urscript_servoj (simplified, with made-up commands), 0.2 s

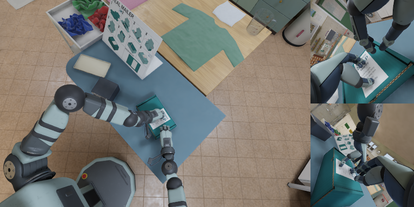R joints 106 25 43 97 -22 11 -77, 570 38 979, 33 48 -81, 46 67 58, 6, tips 12 29 105, 18 47 105, 3 47 105, -10 48 102. L joints 121 15 39 96 34 12 -17, 590 106 941, 3 0 -100, -99 10 -3, 45, tips 13 -11 105, 20 -68 105, 5 -68 105, -8 -34 55. Torso joints 743. Base. Camera 412 -31 1814, 25 23 -94, 79 -61 6
right: servoj([1.8446, 0.4344, 0.7515, 1.6957, -0.3772, 0.1873, -1.3363])
right: rq_move(237)
right: set_thumb([0.012, 0.029, 0.105])
right: set_index([0.018, 0.047, 0.105])
right: set_middle([0.003, 0.047, 0.105])
right: set_ring([-0.010, 0.048, 0.102])
left: servoj([2.1099, 0.2618, 0.6867, 1.6795, 0.6006, 0.2085, -0.2897])
left: rq_move(114)
left: set_thumb([0.013, -0.011, 0.105])
left: set_index([0.020, -0.068, 0.105])
left: set_middle([0.005, -0.068, 0.105])
left: set_ring([-0.008, -0.034, 0.055])
set_torso([0.743])
set_base([0.000, 0.000, 0.0000])

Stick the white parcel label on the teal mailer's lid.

right: servoj([1.9117, 0.5035, 0.7284, 1.7450, -0.3654, 0.1453, -1.3291])
right: rq_move(243)
right: set_thumb([0.013, 0.031, 0.105])
right: set_middle([0.004, 0.047, 0.105])
left: servoj([2.1000, 0.2617, 0.6809, 1.6844, 0.5967, 0.2159, -0.2918])
left: rq_move(107)
left: set_index([0.020, -0.070, 0.105])
left: set_middle([0.006, -0.069, 0.106])
set_base([0.000, 0.000, 0.0001])
